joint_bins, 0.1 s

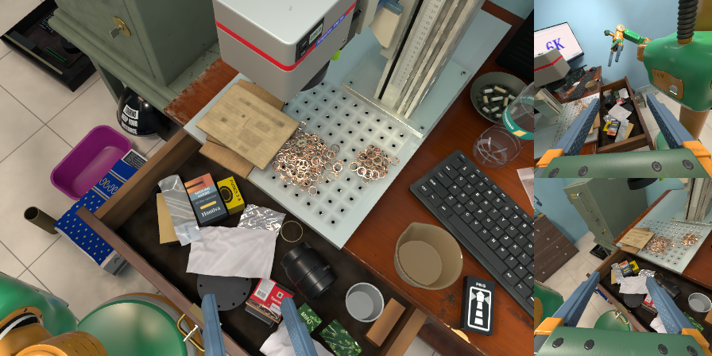R joints 106 138 -64 108 -37 97 -20, 198 -329 961, 66 52 -54, 35 -85 -40, 80. L joints 105 48 -77 64 -16 103 -78, 324 98 1052, -36 -88 -32, -88 43 -19, 80. Torso joints 632. Camera 158 -366 1439, 37 15 -92, 36 -93 -1

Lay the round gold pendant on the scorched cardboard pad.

128 128 128 128 128 128 128 255 128 128 128 128 128 128 128 255 128
